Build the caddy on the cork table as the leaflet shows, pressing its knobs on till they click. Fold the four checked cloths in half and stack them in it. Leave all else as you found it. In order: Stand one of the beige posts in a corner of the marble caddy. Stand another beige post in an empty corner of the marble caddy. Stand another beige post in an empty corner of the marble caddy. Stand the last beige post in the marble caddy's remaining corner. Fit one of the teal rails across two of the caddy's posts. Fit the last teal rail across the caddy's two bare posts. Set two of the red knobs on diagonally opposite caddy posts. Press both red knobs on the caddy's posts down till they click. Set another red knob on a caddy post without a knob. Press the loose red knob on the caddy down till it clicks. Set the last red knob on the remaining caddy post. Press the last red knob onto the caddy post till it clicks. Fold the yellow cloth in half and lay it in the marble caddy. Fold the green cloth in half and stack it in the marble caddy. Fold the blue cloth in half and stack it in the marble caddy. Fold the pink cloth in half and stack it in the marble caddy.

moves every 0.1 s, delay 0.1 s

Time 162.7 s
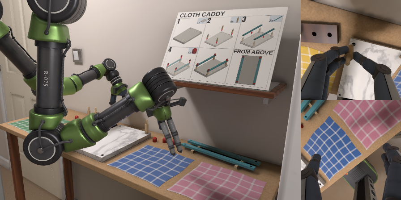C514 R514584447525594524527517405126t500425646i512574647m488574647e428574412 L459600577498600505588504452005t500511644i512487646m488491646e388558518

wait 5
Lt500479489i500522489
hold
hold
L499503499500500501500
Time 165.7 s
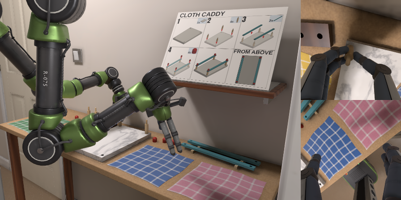C514 R513584447525594524527517405126t500425646i512574647m488574647e428574412 L460611575496600505587506452005t500511644i512487646m488491646e389558517

Lt500502500i500498500m500498500
L499501499t500503500i500497500m500497500
Lt500504500i500497500m500496500
Lt500510500i500491500m500488500
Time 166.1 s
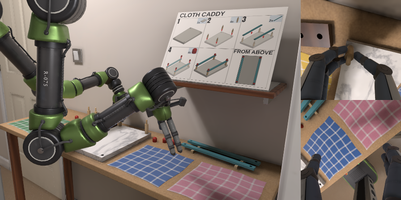C514 R514584447525594524527517405126t500425646i512574647m488574647e428574412 L460611576496600505587506452011t500514645i512484647m488489646e389558517

Lt500510500i500492500
Lt500506501i500495500
hold
L499496500
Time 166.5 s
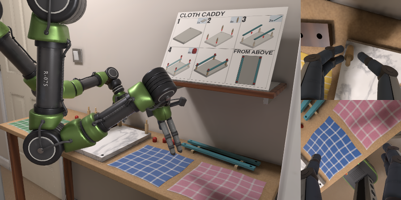C514 R514584447525594524527517405126t500425646i512574647m488574647e428574412 L460611575496600505587506452029t500524645i512477647m488478646e389558517

L499490500
L499482500
L498476500t500501500
L497471501
